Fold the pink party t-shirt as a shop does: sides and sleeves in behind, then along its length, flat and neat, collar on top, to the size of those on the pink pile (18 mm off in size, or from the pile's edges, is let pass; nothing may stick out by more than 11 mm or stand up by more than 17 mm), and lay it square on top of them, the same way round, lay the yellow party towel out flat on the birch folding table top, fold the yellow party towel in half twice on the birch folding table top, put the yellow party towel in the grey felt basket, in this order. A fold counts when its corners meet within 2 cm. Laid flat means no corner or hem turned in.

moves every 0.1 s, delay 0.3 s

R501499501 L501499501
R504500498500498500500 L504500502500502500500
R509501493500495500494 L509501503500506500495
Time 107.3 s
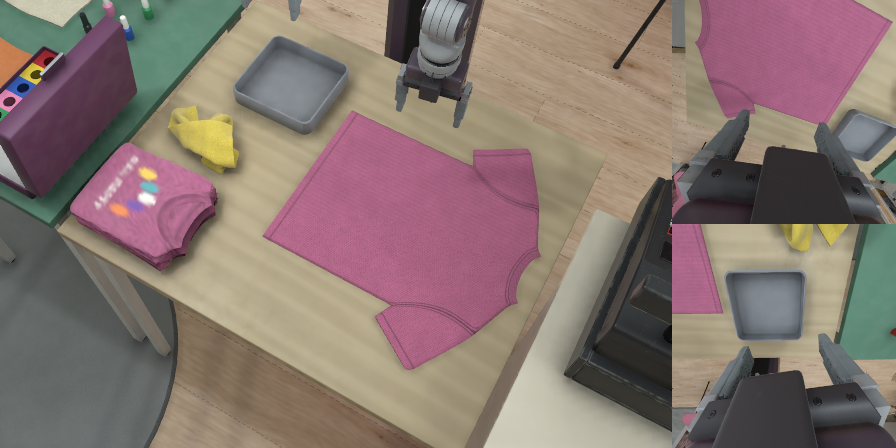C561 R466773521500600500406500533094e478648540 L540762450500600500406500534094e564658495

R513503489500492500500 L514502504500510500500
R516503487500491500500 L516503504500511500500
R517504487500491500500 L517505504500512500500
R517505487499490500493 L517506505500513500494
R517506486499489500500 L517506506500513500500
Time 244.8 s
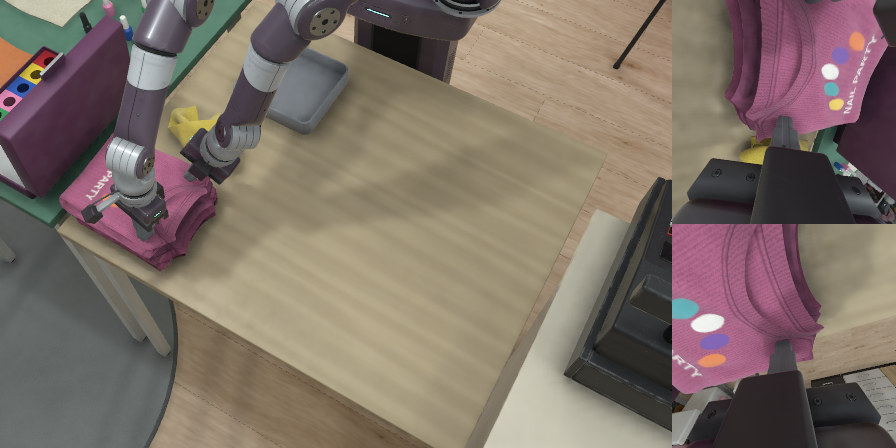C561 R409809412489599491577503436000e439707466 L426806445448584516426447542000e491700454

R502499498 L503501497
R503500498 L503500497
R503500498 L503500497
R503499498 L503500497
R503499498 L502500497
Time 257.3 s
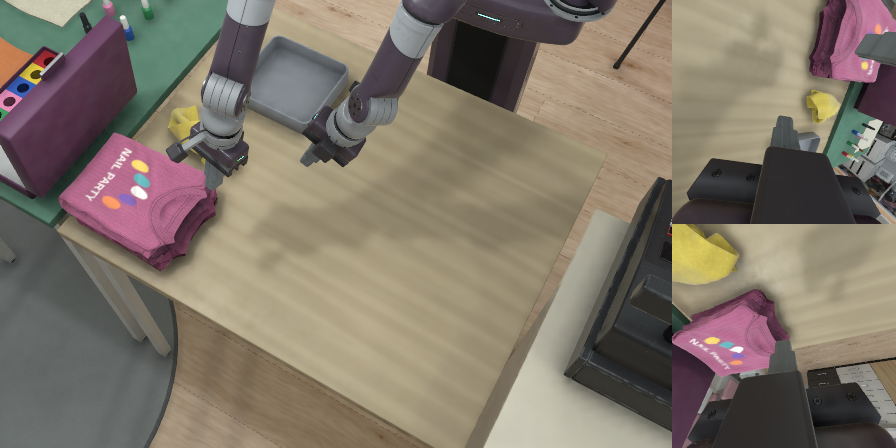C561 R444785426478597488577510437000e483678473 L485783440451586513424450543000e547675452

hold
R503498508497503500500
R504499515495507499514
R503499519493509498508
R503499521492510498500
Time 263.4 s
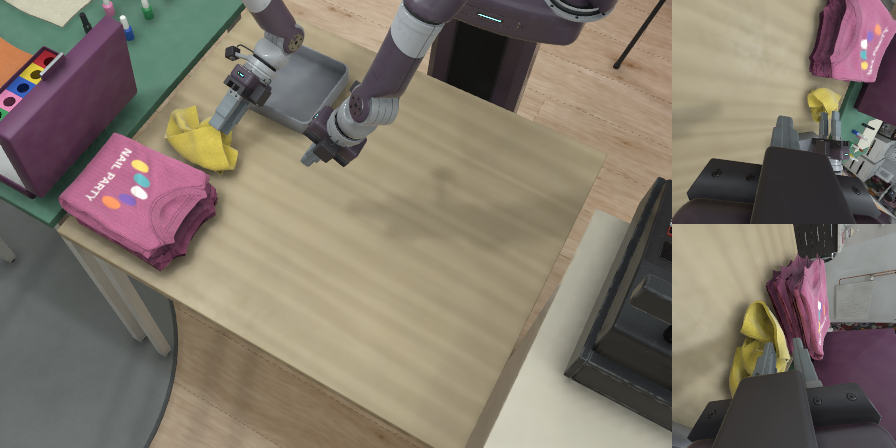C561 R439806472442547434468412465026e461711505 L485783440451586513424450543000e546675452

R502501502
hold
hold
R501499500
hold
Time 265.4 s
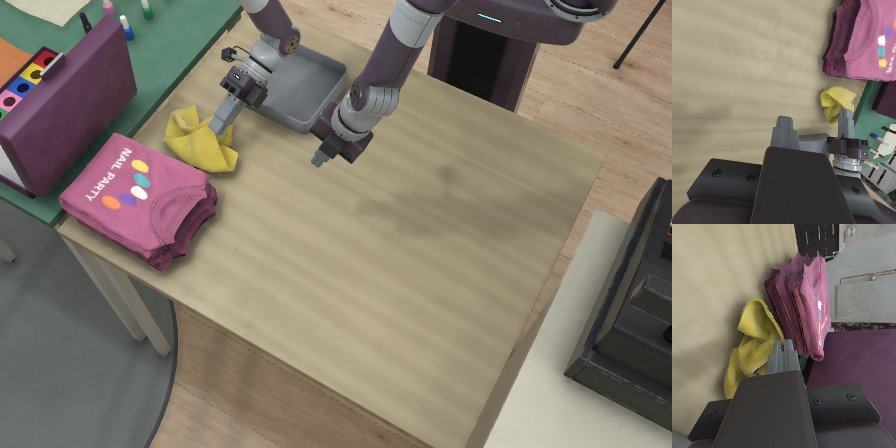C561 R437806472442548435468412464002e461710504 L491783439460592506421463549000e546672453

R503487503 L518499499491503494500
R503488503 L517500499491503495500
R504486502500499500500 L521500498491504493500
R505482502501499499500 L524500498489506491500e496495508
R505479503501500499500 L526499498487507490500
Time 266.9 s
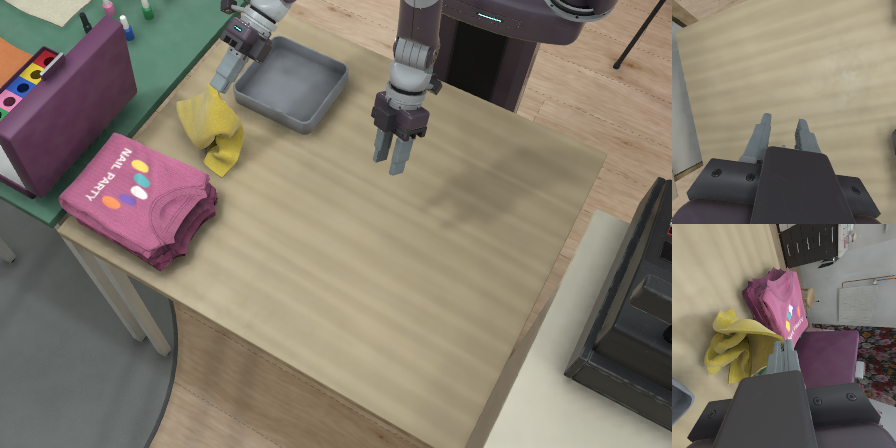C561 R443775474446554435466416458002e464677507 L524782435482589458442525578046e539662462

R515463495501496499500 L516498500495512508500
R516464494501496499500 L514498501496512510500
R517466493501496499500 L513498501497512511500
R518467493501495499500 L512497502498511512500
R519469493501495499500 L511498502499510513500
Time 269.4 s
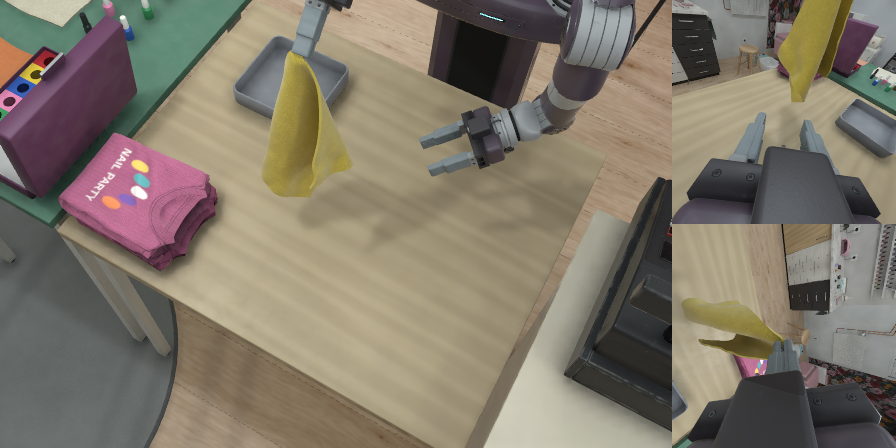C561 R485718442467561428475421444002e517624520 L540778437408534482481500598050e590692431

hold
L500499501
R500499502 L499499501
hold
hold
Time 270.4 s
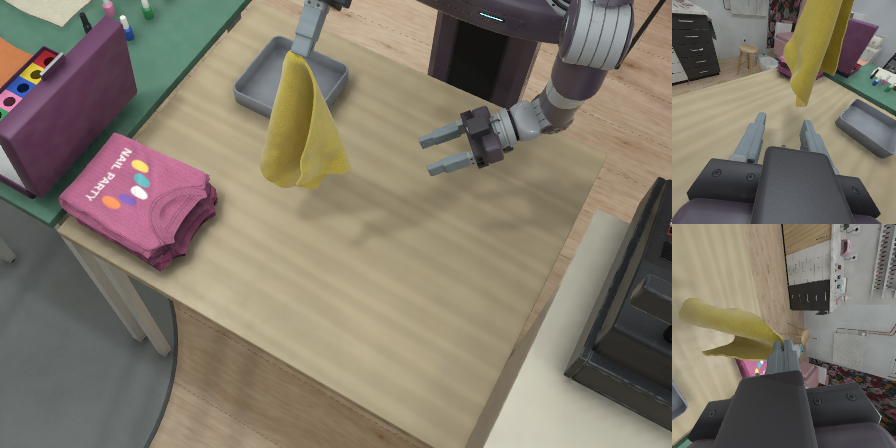C561 R485718443467561428475421444002e517624520 L539778437408534482481500598050e590692431

hold
hold
hold
hold
hold
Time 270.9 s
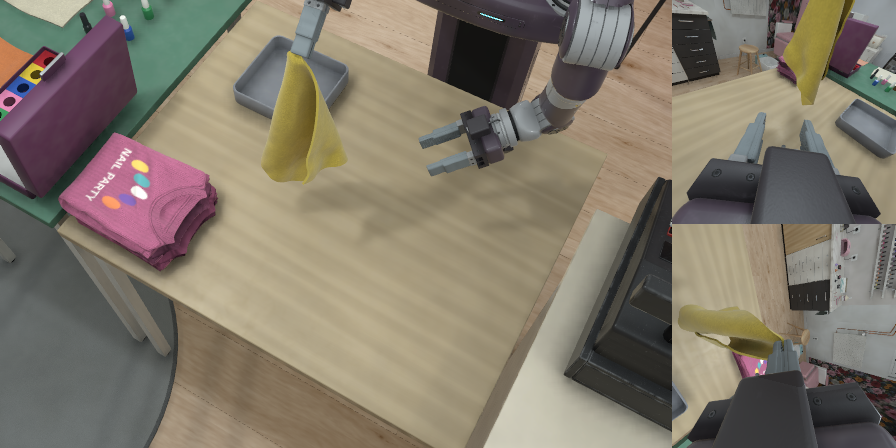C561 R485718443467561428475421444002e517624520 L539778437408534482481500598050e590692431

hold
hold
hold
hold
hold
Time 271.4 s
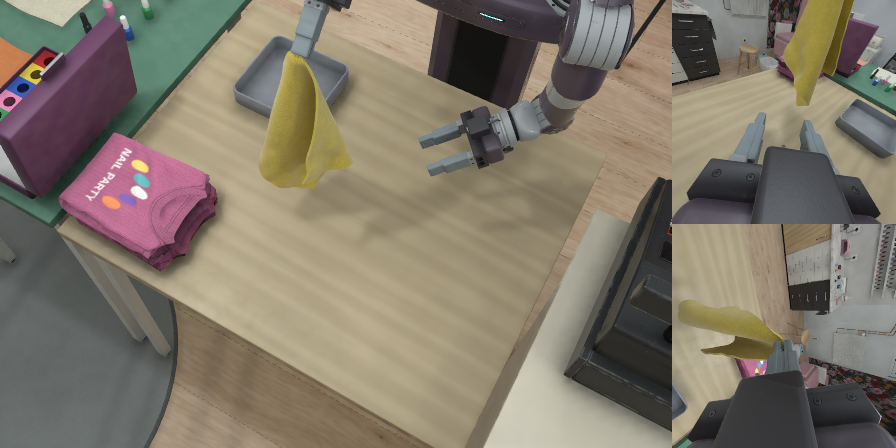C561 R485718442467561428475421444002e517624520 L539778437408534482481500598050e590692431

hold
hold
hold
hold
hold
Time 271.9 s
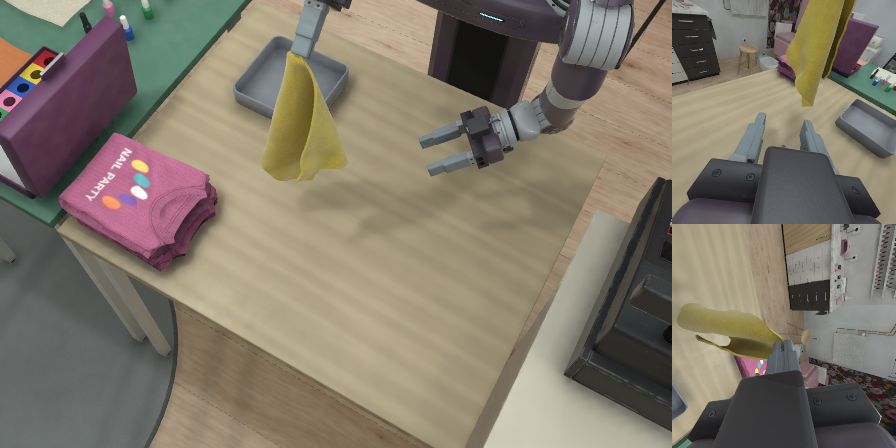C561 R485718442467561428475421444002e517624520 L539778437408534482481500598050e590692431

hold
hold
hold
hold
hold
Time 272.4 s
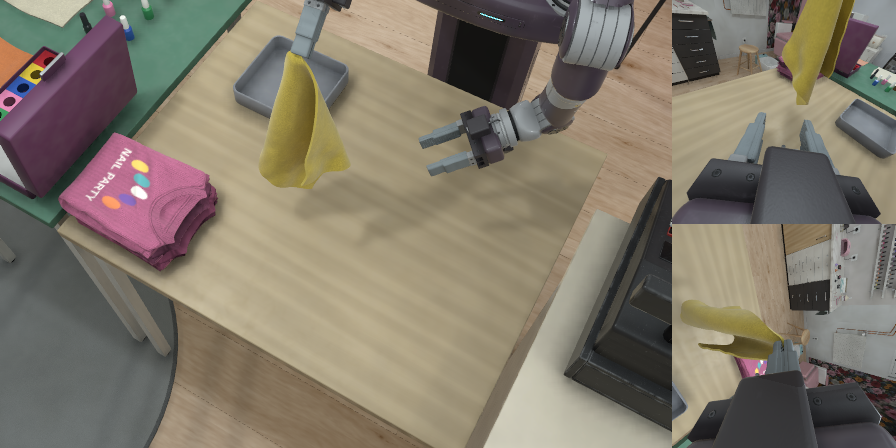C561 R485718442467561428475421444002e517624520 L539778437408534482481500598050e590692431

hold
hold
hold
hold
hold
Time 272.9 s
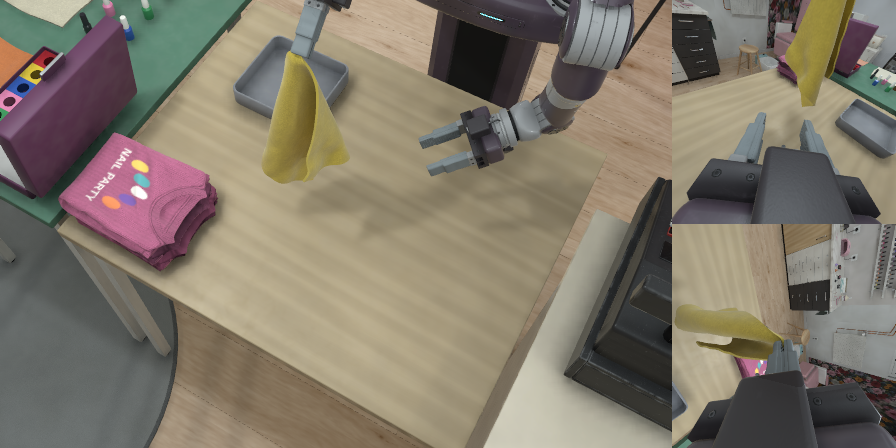C561 R485718442467561428475421444002e517624520 L539778437408534482481500598050e590692431

hold
hold
hold
hold
hold
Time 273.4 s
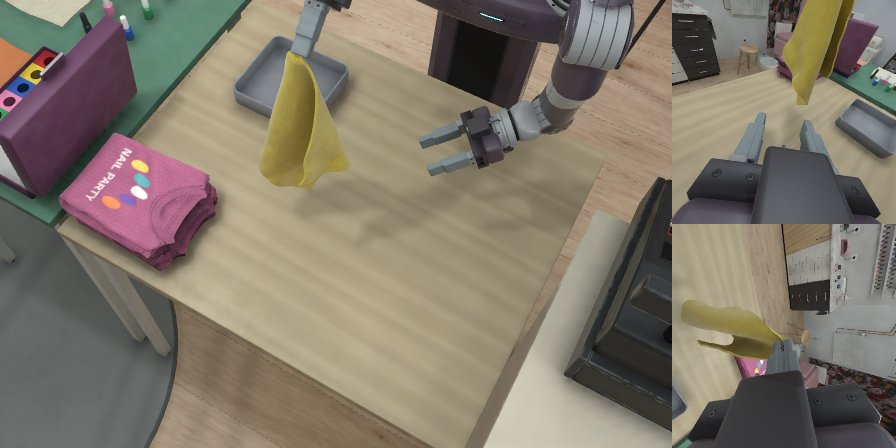C561 R485718442467561428475421444002e517624520 L539778437408534482481500598050e590692431

hold
hold
hold
hold
hold
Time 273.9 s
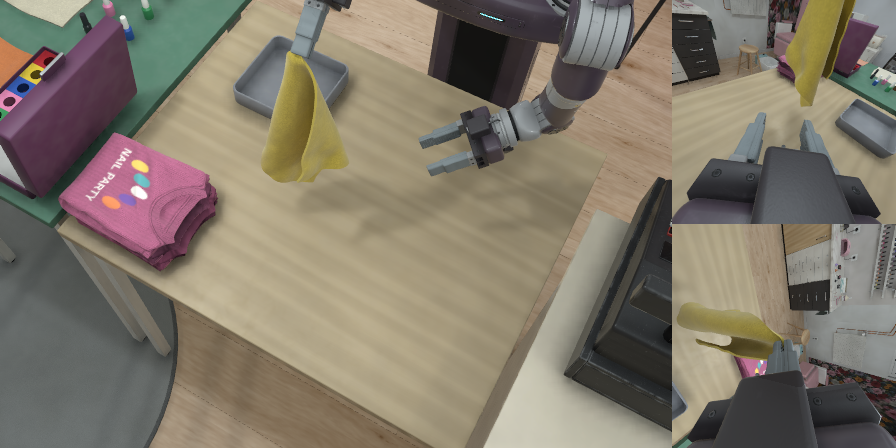C561 R485718442467561428475421444002e517624520 L539778437408534482481500598050e590692431

hold
hold
hold
hold
hold
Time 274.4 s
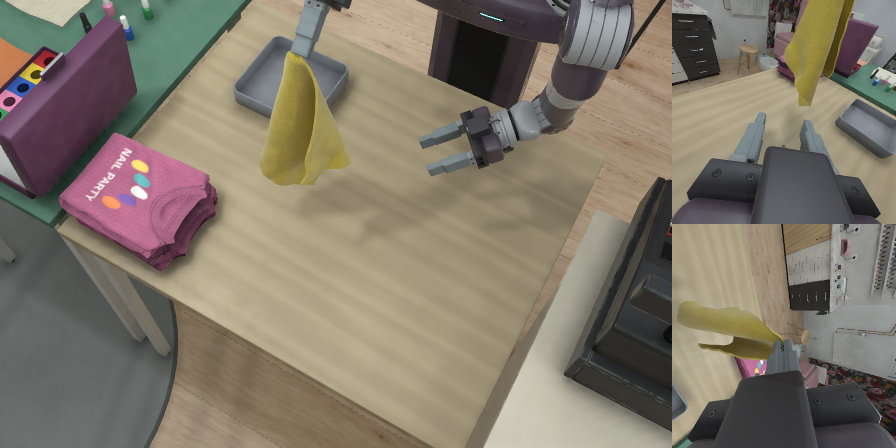C561 R485718442467561428475421444002e517624520 L539778437408534482481500598050e590692431

hold
hold
hold
hold
hold
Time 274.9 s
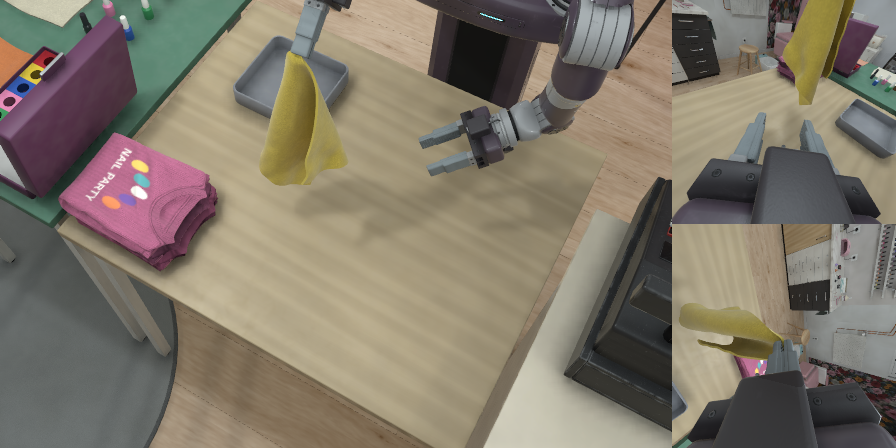C561 R485718442467561428475421444002e517624520 L539778437408534482481500598050e590692431

hold
hold
hold
hold
hold
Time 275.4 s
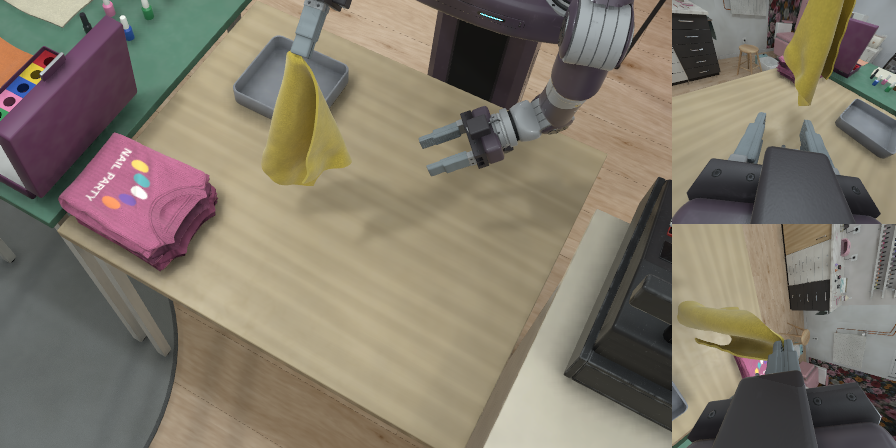C561 R485718442467561428475421444002e517624520 L539778437408534482481500598050e590692431

hold
hold
hold
hold
R501499496 L495499500499499501500
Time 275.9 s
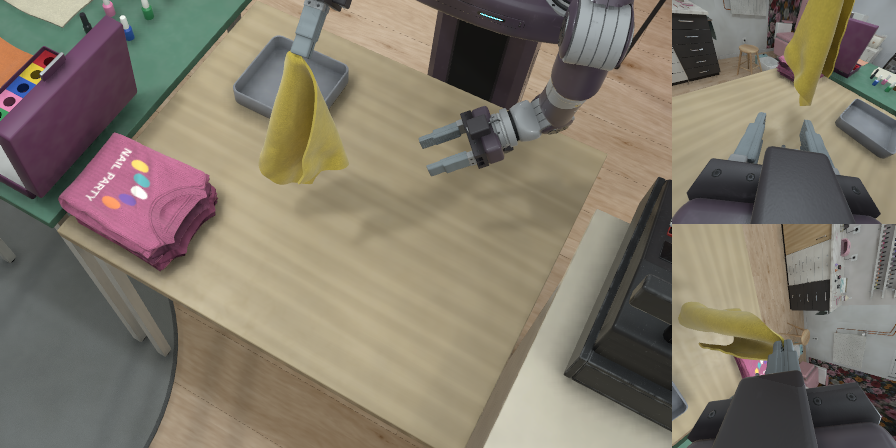C561 R485718442467561428475421444002e517624520 L539778437408534482481500598050e590692431

R502499491 L490499498499498502500
R502499487 L486500497499497502500
R502499486 L484500496499497503494
R502499484 L483500496499497503500
R503498483 L482500496499496503500
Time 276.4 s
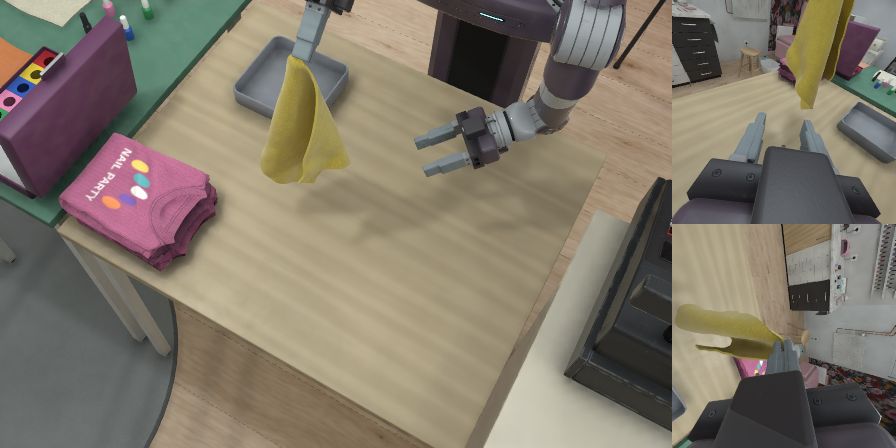C561 R486718440467561428475421444002e517624519 L537778436407532480479501598050e587692432

R504498482 L481500495499495503500
R504499482500499499500 L480499495499495504495
R503498480 L479499495498496504500
R503498480 L478500495498496504500
R504499480 L478500495499495504500
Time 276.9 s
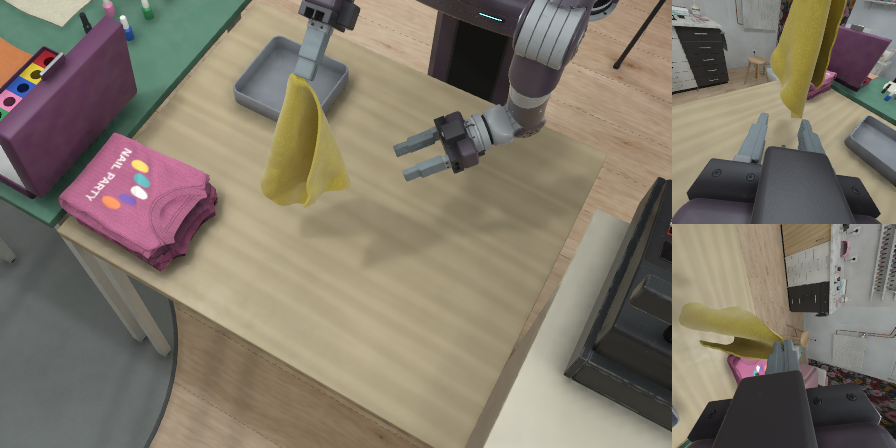C561 R487718430467561428475421444002e516625513 L527778433407527474473501596039e576695436

R504498480 L479499495499495504494
R504498480 L480500495499495503500
R504499481 L480500494498495503500
R504499482 L481500495499495503500
R504498482 L481499495499496503500
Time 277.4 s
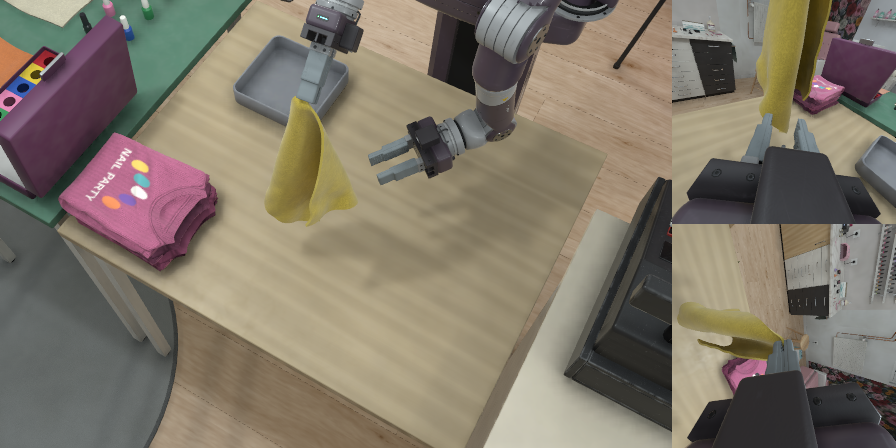C561 R488718419467562428475421444002e516627505 L515778430408519466465501594033e564699442

R503498483 L482499496499496503500
R503498485 L484499496499496503495
R503498487 L486500497499497503500
R503498489 L489499498499498502500
R502499494 L494500499
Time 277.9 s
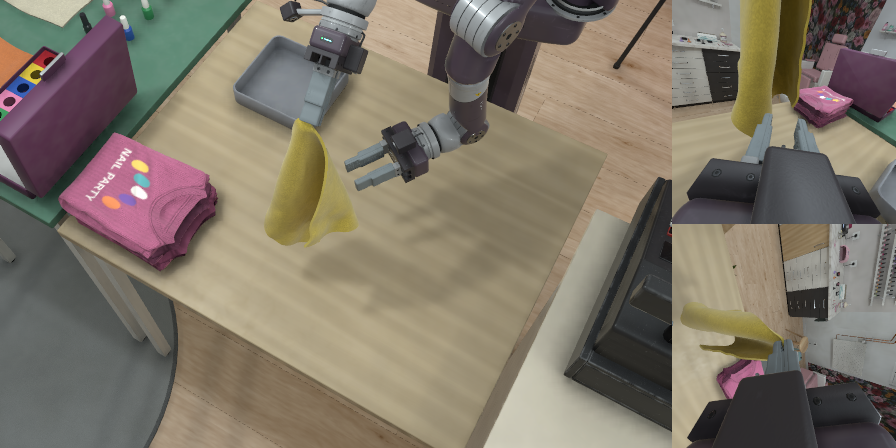C561 R489718409467562428475421444002e516630498 L505778427410513459458500591033e556702448

L498499500500499500500
R501499501
hold
hold
L501499500
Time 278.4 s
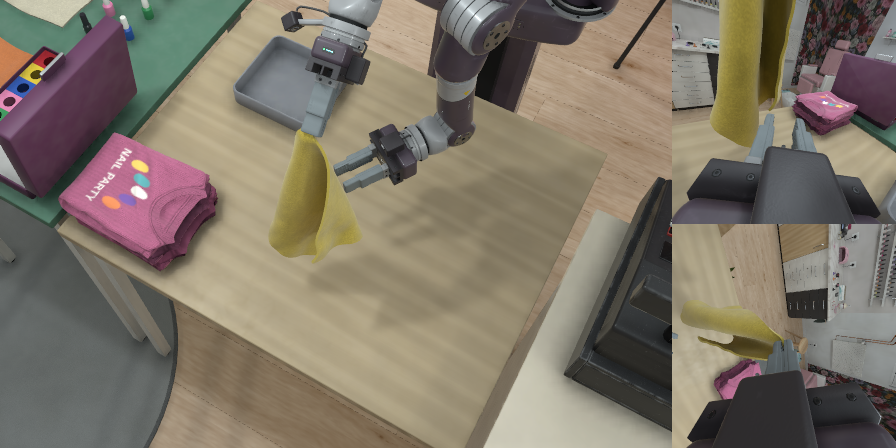C561 R490718405467561428475421444002e516632495 L500779426411511456456500590028e553704451

R501499501
hold
hold
hold
hold
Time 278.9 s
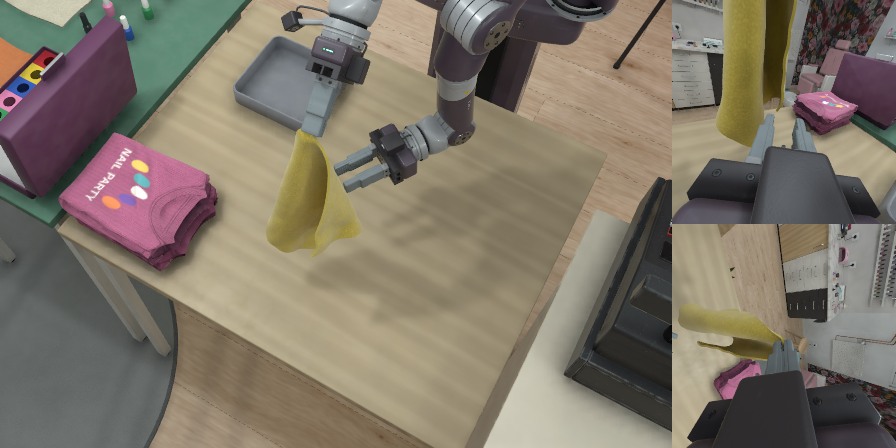C561 R490718405467561428475421444002e516632495 L501779425411511456456500590028e553704451

hold
hold
hold
hold
hold
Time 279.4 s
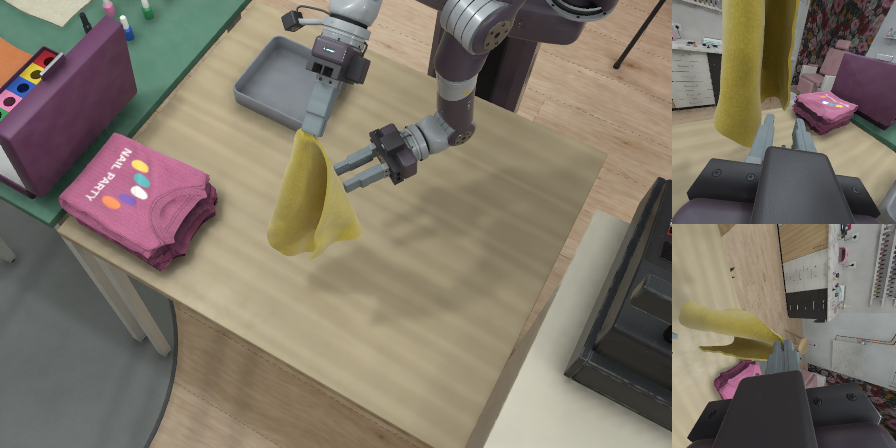C561 R490718405467561428475421444002e516631495 L501779425411511456456500590028e553704451

hold
hold
hold
hold
hold
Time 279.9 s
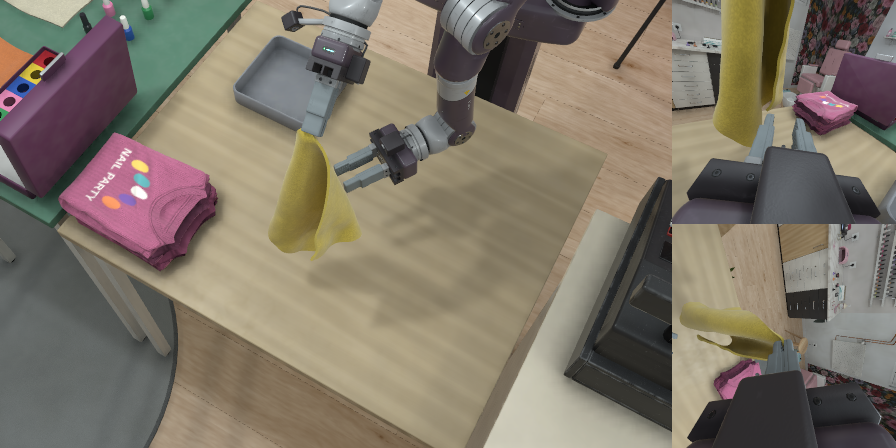C561 R490718405467561428475421444002e516631495 L501779425411511456456500590028e553704451

hold
hold
hold
hold
hold
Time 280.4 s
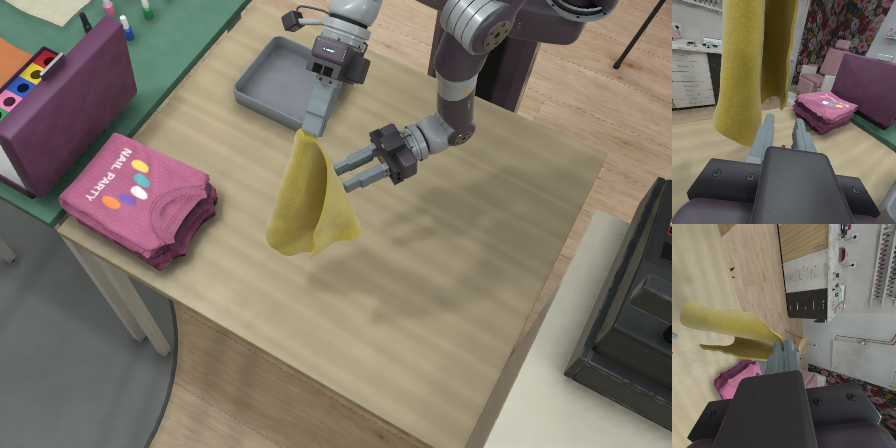C561 R490718405467561428475421444002e516631495 L501779425411511456456500590028e553704451

hold
hold
hold
hold
hold
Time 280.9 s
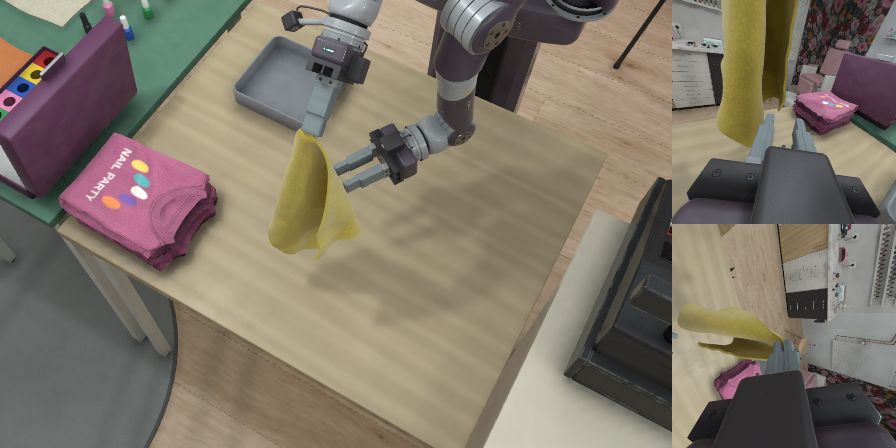C561 R490718405467561428475421444002e516631495 L501779425411511456456500590028e553704451

hold
hold
hold
hold
hold
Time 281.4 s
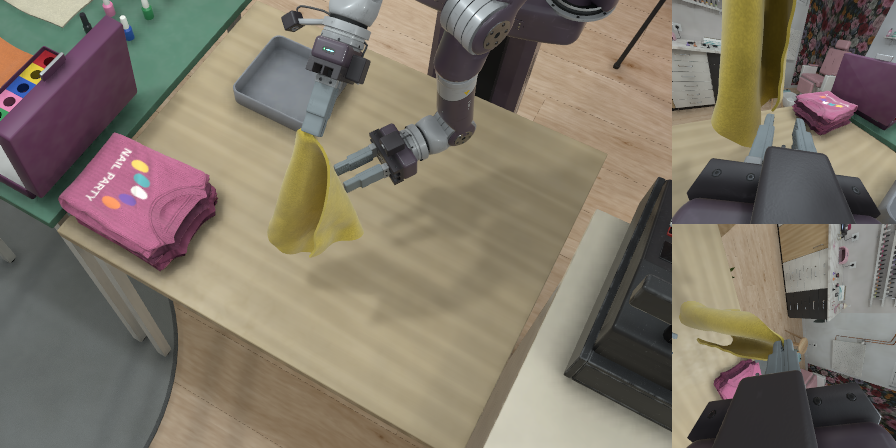C561 R490718405467561428475421444002e516631495 L501779425411511456456500590028e553704451

hold
hold
hold
hold
hold
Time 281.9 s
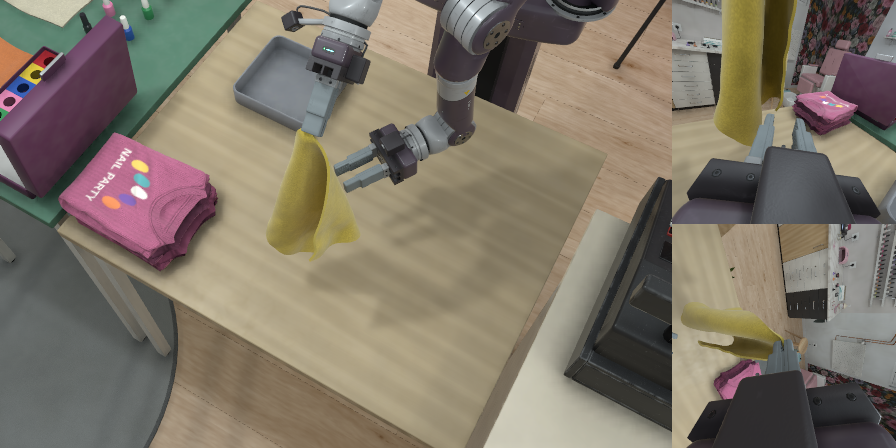C561 R490718405467561428475421444002e516631495 L501779425411511456456500590028e553704451

hold
hold
hold
hold
hold
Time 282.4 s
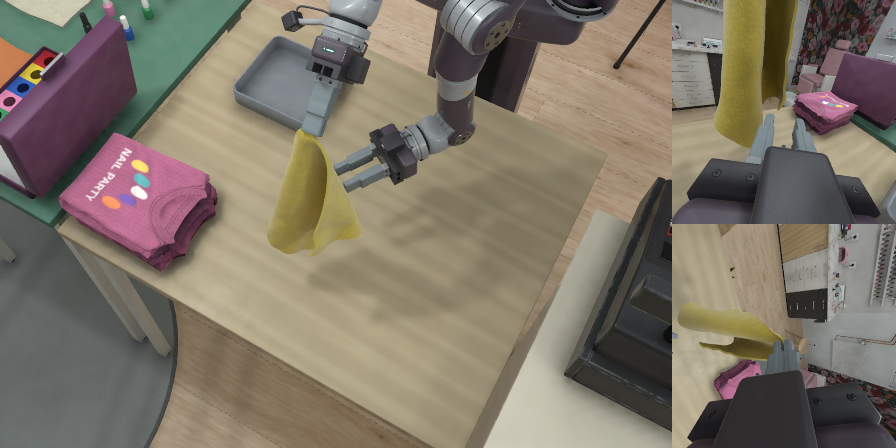C561 R490718405467561428475421444002e516631495 L501779425411511456456500590028e553704451

hold
hold
hold
hold
hold
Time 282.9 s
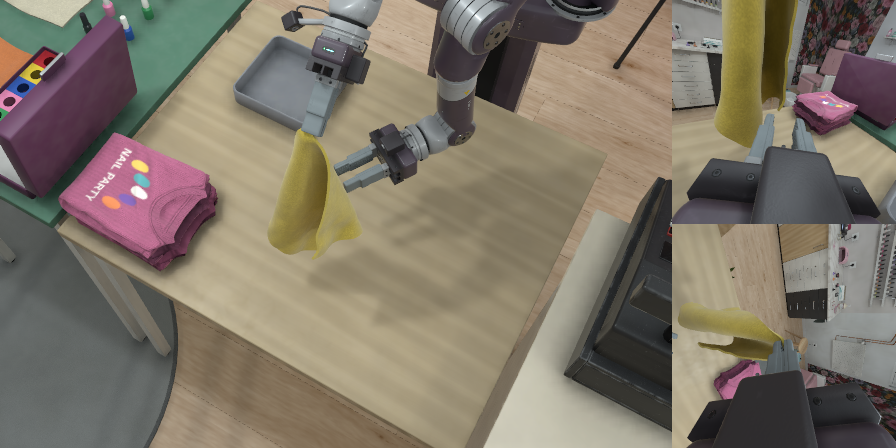C561 R490718405467561428475421444002e516631495 L501779425411511456456500590028e553704451

hold
hold
hold
L499499498500502500500
L497499494500504500500
L496498491500506500500
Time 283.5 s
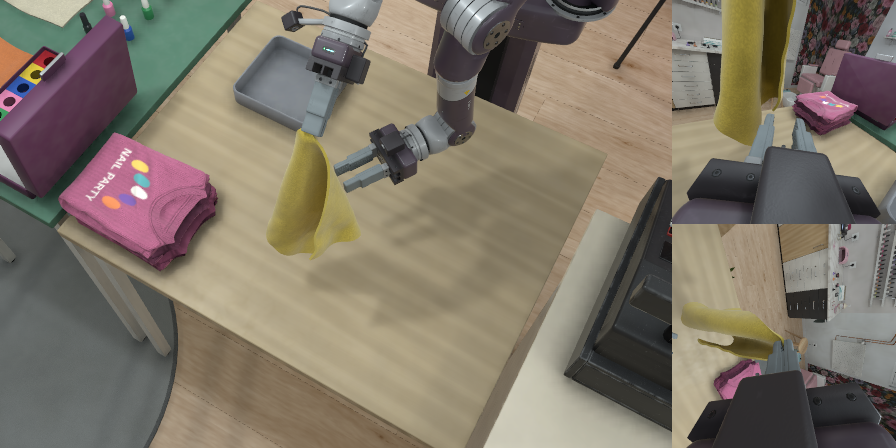C561 R490718405467561428475421444002e516631495 L501779425411511456456500590028e553704451

L496499490500507500500
L495499490500508500500
L495499490500508500500
L494498490500507500500
L492499490500505500500
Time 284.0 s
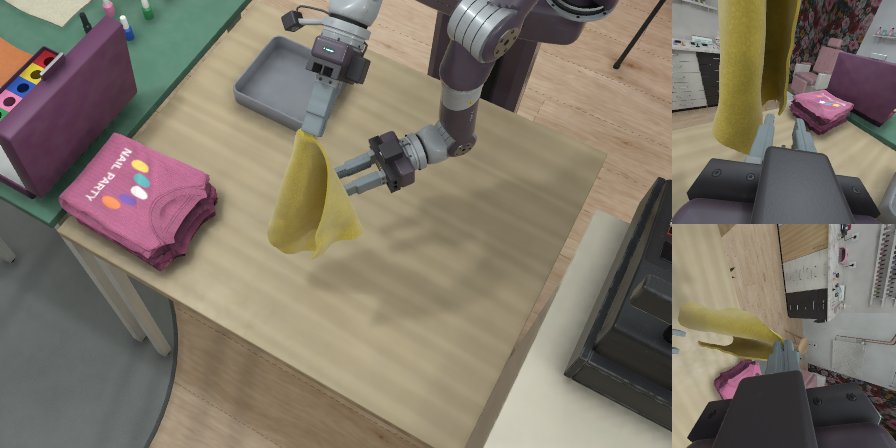C561 R490718405467561428475421444002e516631495 L499778422408511463463500593028e556704446

L487501493500504500500
L482501496
L480501498500502500500
L482501499
L490500500
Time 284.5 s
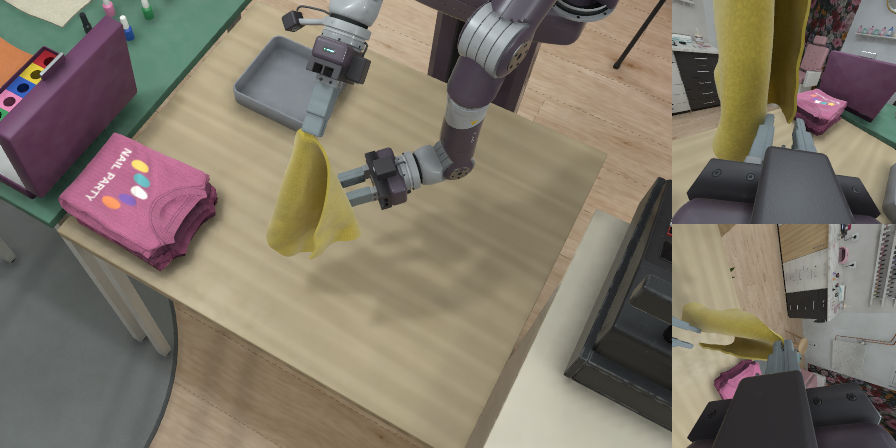C561 R490718405467561428475421444002e516631495 L494779417404510473473500596028e558705440

hold
hold
hold
hold
hold
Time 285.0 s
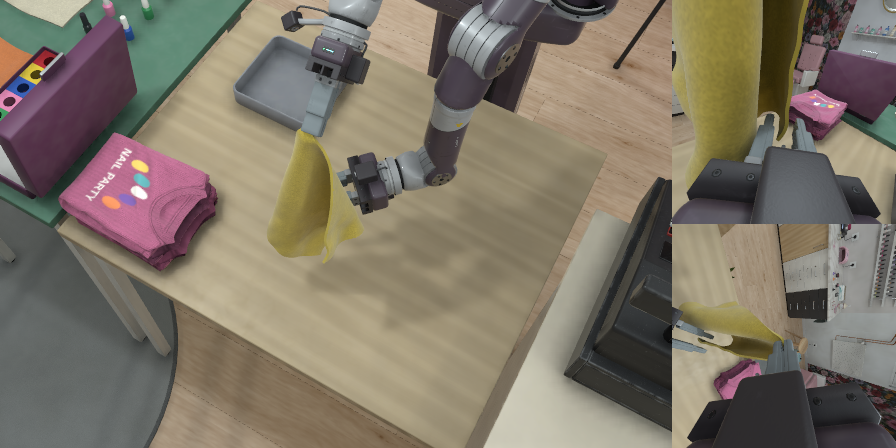C561 R490718405467561428475421444002e516631495 L487779416404510475475500597028e556707441

hold
hold
hold
hold
hold
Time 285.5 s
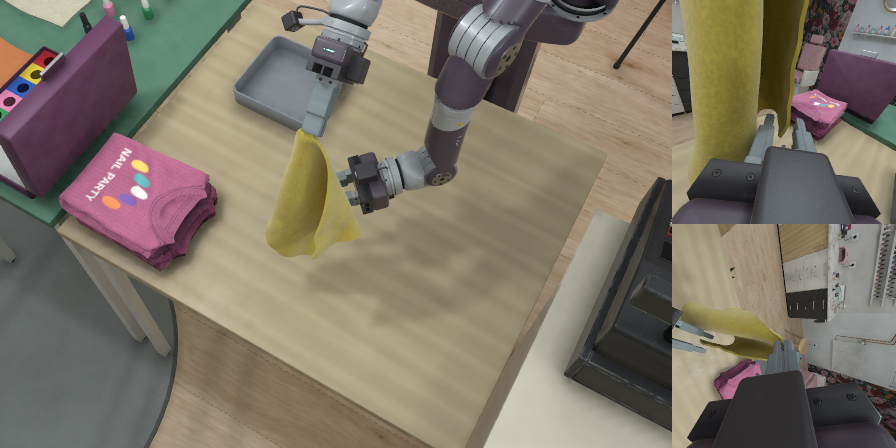C561 R490718405467561428475421444002e516631495 L487779416404510475475500597028e556707441

hold
hold
hold
hold
hold
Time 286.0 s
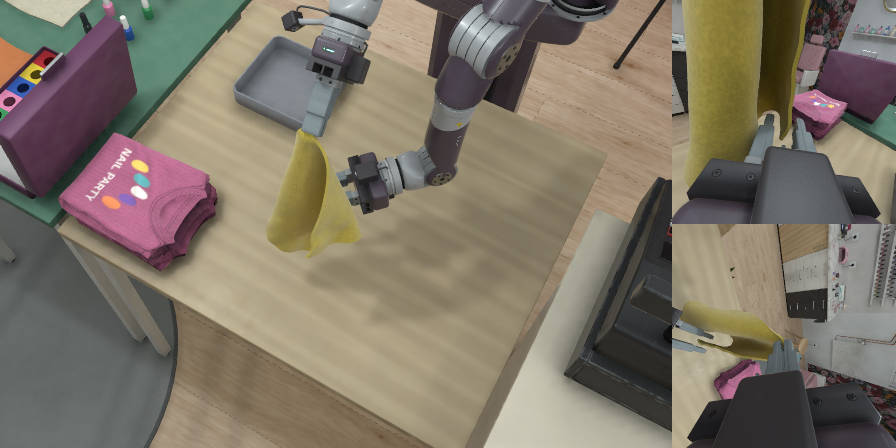C561 R490718405467561428475421444002e516631495 L487779416404510475475500597028e556707441

hold
hold
hold
hold
hold
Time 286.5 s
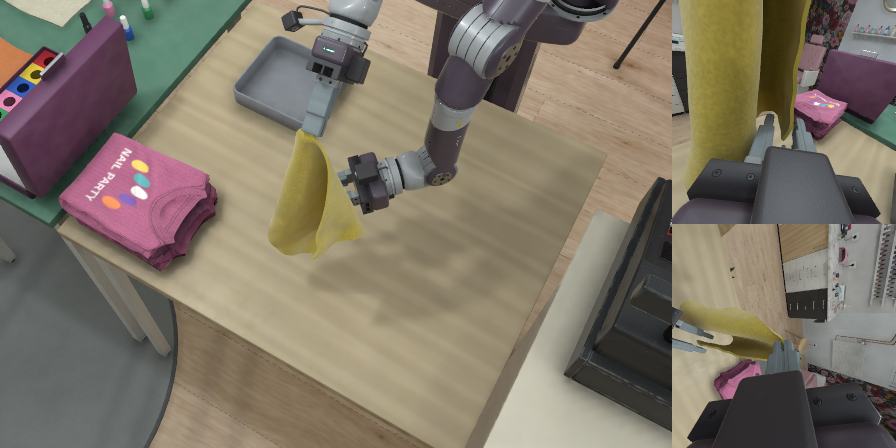C561 R490718405467561428475421444002e516631495 L487779416404510475475500597028e556707441

hold
hold
hold
hold
hold
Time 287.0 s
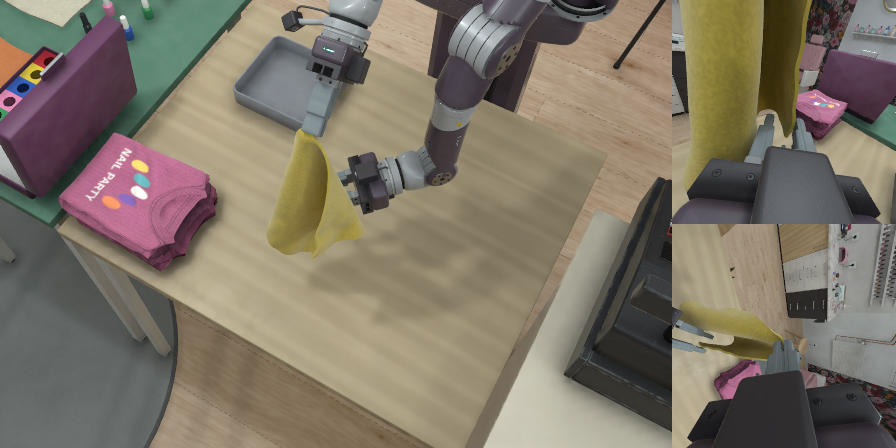C561 R490718405467561428475421444002e516631495 L487779416404510475475500597028e556707441

hold
hold
hold
hold
hold
